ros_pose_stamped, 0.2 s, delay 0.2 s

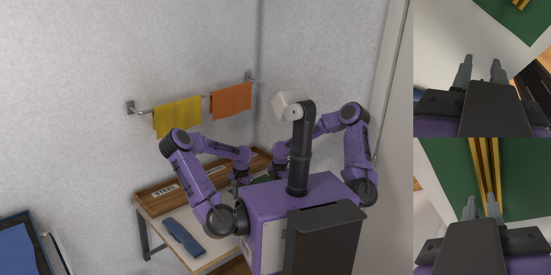R 451 -144 50, 0 0 -100, 94 33 0, 20. L 398 57 90, 0 1 -100, -74 -67 0, 35. Base. Camera -752 485 1001, 87 -22 -45, -26 -97 -3
right_pose: {position: {x: 0.4511, y: -0.1444, z: 0.0499}, orientation: {x: 0.577, y: 0.817, z: 0.000, w: 0.001}}
right_gripper: {position: 0.0195}
left_pose: {position: {x: 0.3978, y: 0.0569, z: 0.0901}, orientation: {x: -0.913, y: 0.407, z: 0.000, w: 0.003}}
left_gripper: {position: 0.0345}
base: {forward: 0.0000, left: 0.0000, turn_left: 0.000}

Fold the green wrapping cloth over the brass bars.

right_pose: {position: {x: 0.4330, y: -0.2012, z: 0.0471}, orientation: {x: 0.577, y: 0.817, z: 0.000, w: 0.001}}
left_pose: {position: {x: 0.3711, y: -0.0168, z: 0.0578}, orientation: {x: -0.847, y: 0.532, z: -0.001, w: 0.000}}
base: {forward: 0.0002, left: 0.0000, turn_left: 0.000}
